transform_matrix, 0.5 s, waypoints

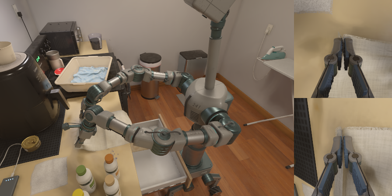R 768 -144 486, 52 -17 -84, -85 -8 -51, 2. L 774 64 487, 52 0 -85, 6 -100 4, 2. Base. Camera 568 614 1170, -21 -75 -62, -97 26 1
right matrix: -0.018 -0.854 0.520 0.768 -0.981 -0.084 -0.173 -0.144 0.191 -0.513 -0.837 0.486; gripper: 0.002
left matrix: 0.852 0.062 0.520 0.774 0.074 -0.997 -0.001 0.064 0.519 0.039 -0.854 0.487; gripper: 0.002
base: 0.000 0.000 0.000

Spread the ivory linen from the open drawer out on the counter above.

right matrix: -0.036 -0.820 0.571 0.812 -0.979 -0.086 -0.187 -0.150 0.202 -0.566 -0.800 0.470; gripper: 0.000
left matrix: 0.810 0.083 0.580 0.826 0.078 -0.996 0.033 0.075 0.581 0.019 -0.814 0.466; gripper: 0.000
